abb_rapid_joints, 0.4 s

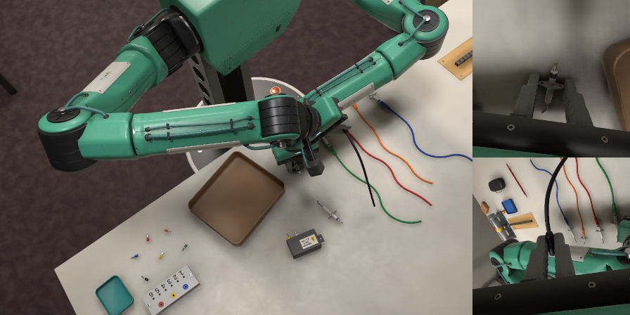R joints 133 47 -117 110 139 -48 68, 542 -98 1116, 14 66 -74, -29 -69 -67, 9. L joints 87 1 -97 102 82 -83 80, 435 -133 816, 6 -2 -100, -37 -93 0, 31. Torso joints 534. Camera 859 -491 1983, -42 19 -89, 63 77 -13
T_ROB_R: MoveAbsJ [133.2,46.7,-117.1,110.3,138.7,-48.3,67.8], vmax, fine, tool0;
T_ROB_R: g_MoveTo 9.0;
T_ROB_L: MoveAbsJ [87.0,1.1,-97.4,101.8,81.6,-82.8,80.0], vmax, fine, tool0;
T_ROB_L: g_MoveTo 30.7;
Set_torso [534.1];

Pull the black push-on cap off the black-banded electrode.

T_ROB_R: MoveAbsJ [133.2,46.7,-117.1,110.4,138.6,-48.3,67.8], vmax, fine, tool0;
T_ROB_R: g_MoveTo 0.0;
T_ROB_L: MoveAbsJ [86.9,1.2,-97.6,102.0,81.3,-82.6,80.1], vmax, fine, tool0;
T_ROB_L: g_MoveTo 21.2;
